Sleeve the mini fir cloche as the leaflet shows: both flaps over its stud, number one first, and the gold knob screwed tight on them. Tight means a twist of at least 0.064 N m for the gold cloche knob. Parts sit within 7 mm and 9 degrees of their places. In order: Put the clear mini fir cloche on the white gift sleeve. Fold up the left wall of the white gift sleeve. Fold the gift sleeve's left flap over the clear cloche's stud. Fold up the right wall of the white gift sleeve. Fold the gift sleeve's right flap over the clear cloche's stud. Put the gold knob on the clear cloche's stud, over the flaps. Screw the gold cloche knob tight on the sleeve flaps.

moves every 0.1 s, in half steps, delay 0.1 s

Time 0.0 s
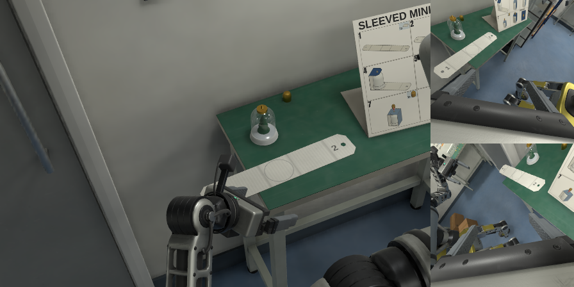C545 R610693452425563480509539591110e694698421 L503703402556564553574491433110e471710315

hold
B500500504
B500500516
B500500532
R497500501 L498500499 B500500547
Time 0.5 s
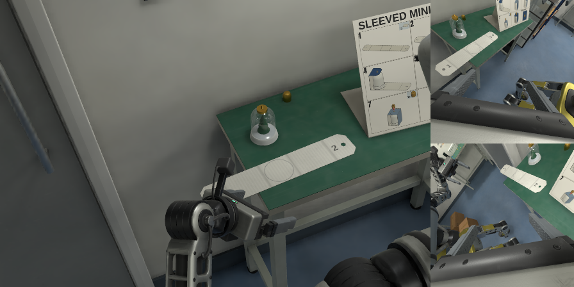C545 R605693453426563477505539592110e690698426 L501703398553564556577491437110e472710309

B500500558
L498500499 B500500566
B500500570
R499500499 B500500570
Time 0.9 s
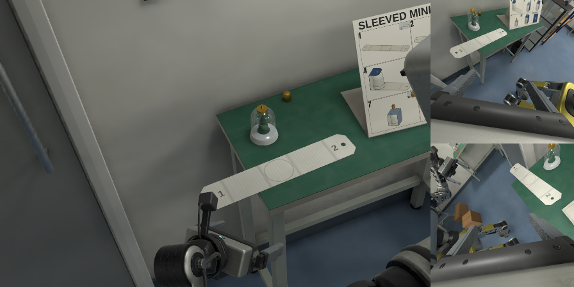C545 R584693454432563463487539591110e673698444 L492703380542564565588491453110e481710287

B500500566
R500500500 B500500558
B500500546
B500500532
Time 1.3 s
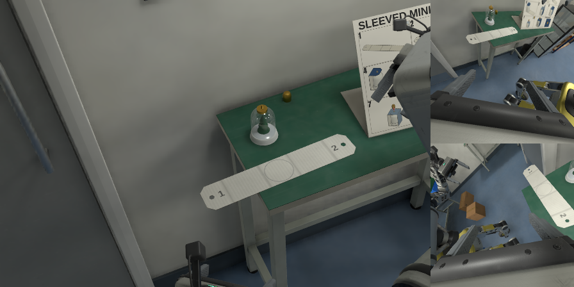C545 R565693451439563451471539587110e654698457 L487703362529564571595491469110e493710269

R503500501 L501500502 B500500517
B504500506
L501500502 B516500502
B531500503
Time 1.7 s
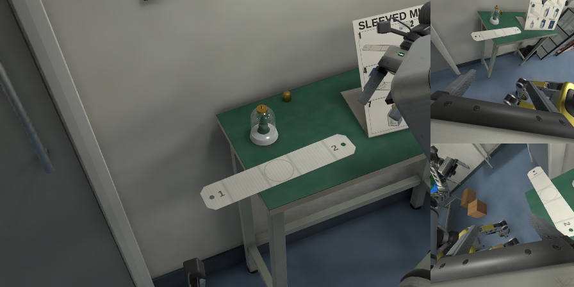C545 R560692451441563450468539586110e649698461 L486702361527564572596492472110e494710268

B544500506
B553500508
B558501509
B557501509
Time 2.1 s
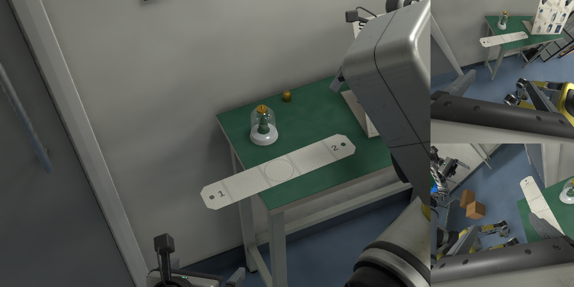C545 R543693467442563448467539586110e632698478 L471703375526564573596491474110e481710282

B551501508
R502498499 B541500506
B528500504
B513500502
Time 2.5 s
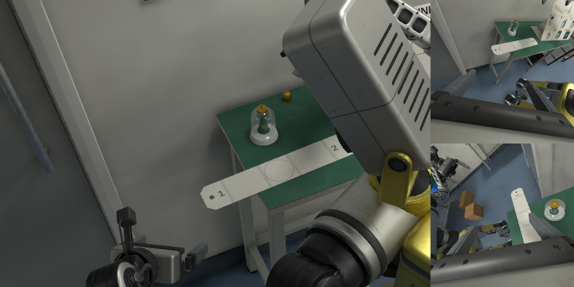C545 R528693480443563447465540585110e617698492 L457703386524564573597491476110e470710293

B504500494
B502500480
R501500502 L501500502 B506500463
R502502503 B509499448
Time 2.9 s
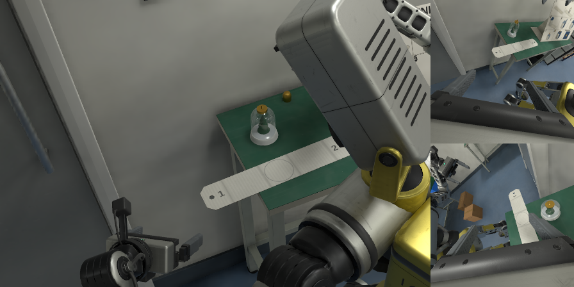C545 R532692483440563451470539587110e622698490 L457703393528564572595491470110e464710300

B512499438
L501500502 B513499432
B513500432
B511500437
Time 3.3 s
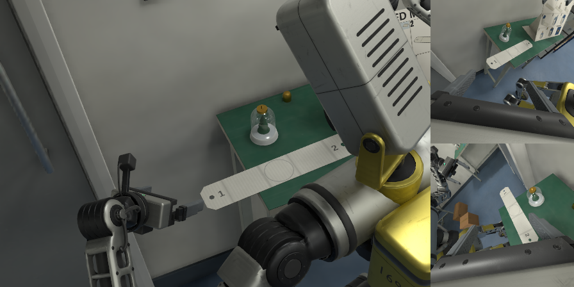C545 R551693491431563463487539591110e640698480 L459703417542564565587491452110e447710324

B510499446
B508499459
B505500475
R498500499
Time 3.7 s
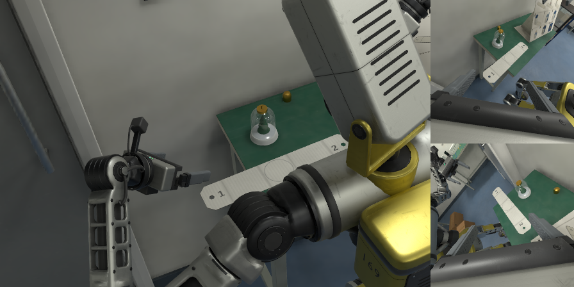C545 R563693494427563473499539592110e650698471 L463703433550564558580491441110e439710342

R497498497 L498498496
hold
L500500500
hold
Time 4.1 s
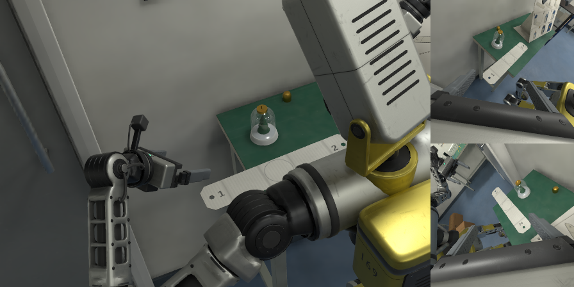C545 R563692493427563472499539592110e650698471 L462703432550564559581491441110e439710342

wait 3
R497500497501498498500
R492500494504496498500e499492504
R488500493507494498500e496486507
R485500490507492498500e495482509
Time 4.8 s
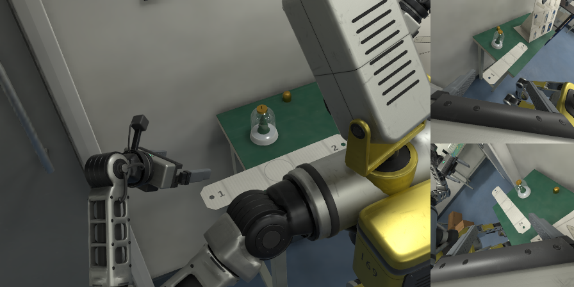C545 R561692492429564472497537593110e650697472 L462703432550564559581491441110e439710342

R483502486510488498500e495480509
R480504483512486495500e497474510
R478506482514486493500e495470512
R480508481514486493500e497468510
